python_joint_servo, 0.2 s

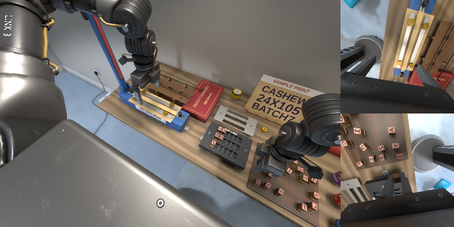R joints 102 21 -114 125 -68 -2 102, 410 -156 107, 0 0 -100, -100 1 0, 19. L joints 123 48 -123 126 -72 14 73, 431 330 209, 0 0 -100, 100 -2 0, 110. Torso joints 762. Base. Camera 114 38 622, 52 31 -80, 51 -86 0
right.servo_j([1.776, 0.370, -1.986, 2.185, -1.187, -0.030, 1.778])
right.gripper.move(0.019)
left.servo_j([2.154, 0.838, -2.140, 2.200, -1.257, 0.239, 1.267])
left.gripper.move(0.110)
torso.move(0.762)
base.move(0.000, 0.000, 0.000)

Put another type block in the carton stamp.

right.servo_j([1.755, 0.233, -1.945, 2.084, -1.195, -0.002, 1.826])
right.gripper.move(0.000)
